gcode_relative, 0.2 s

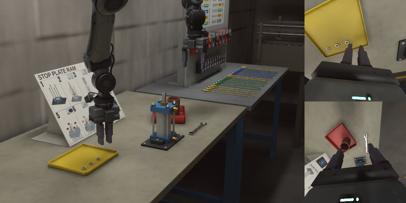R 303 -311 255, 0 0 -100, -100 0 0, 76. L 414 245 69, 0 0 -100, -50 -87 0, 20. Base. Camera -312 1336 564, 43 -86 -26, -89 -45 1

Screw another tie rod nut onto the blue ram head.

T2 G91 G1 X6.4 Y22.4 Z-15.9 A0.0 B0.3 C10.8 S20.3
